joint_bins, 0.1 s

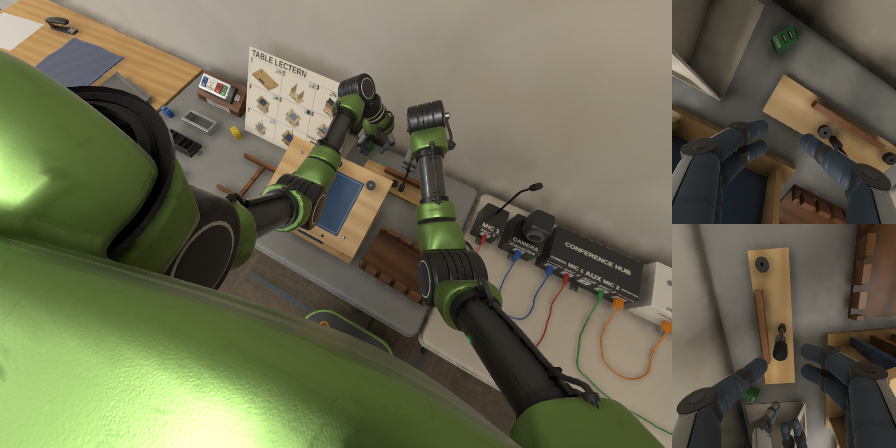R joints -32 36 66 -21 -68 -147, 662 91 944, 0 0 -100, -100 0 0, 33, tips 0 -25 145, 12 25 146, -12 24 146. L joints 7 30 68 38 -85 109, 676 225 892, 0 0 -100, 43 -90 0, 32, tips 0 25 145, 12 -24 146, -12 -24 147. Torso joints 669. Base. Camera 88 31 1651, 35 20 -91, 50 -87 0

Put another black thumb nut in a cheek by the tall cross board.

128 128 127 128 129 128 67 128 128 128 128 128 128 128 128 128 128 128 128 128 128 128 65 128 128 128 128 128 128 128 128 128 128 128 128 128
